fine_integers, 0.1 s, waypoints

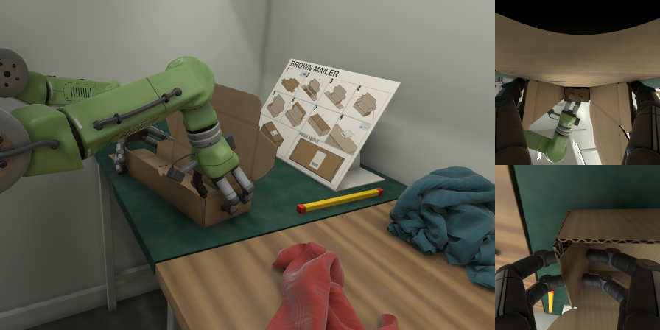R 494 -168 28, 34 -8 -94, -1 100 -9, 20, tips 18 -18 128, 18 18 128, -18 13 128, -18 -19 129. L 484 121 26, 2 -89 -45, 100 2 0, 126, tips 18 79 144, 18 -78 144, -18 -80 144, -18 78 144. Base. Camera 77 -632 371, 65 66 -38, 73 -67 9
49402,-16775,2831,-298,27879,-1211,2035,1822,-1831,12843,1842,1804,12792,-1842,1293,12827,-1842,-1902,12862,48445,12094,2604,15224,15560,-9451,12610,1832,7883,14392,1842,-7841,14430,-1842,-7956,14366,-1842,7818,14400,0,0,0

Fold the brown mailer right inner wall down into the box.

49524,-16336,2982,-91,27782,-31,2805,1822,-2247,12850,1842,2298,12794,-1842,1593,12827,-1842,-2300,12869,48512,12101,2561,15144,15523,-9521,12610,1832,7892,14387,1842,-7874,14449,-1842,-7756,14466,-1842,7926,14412,9,15,7
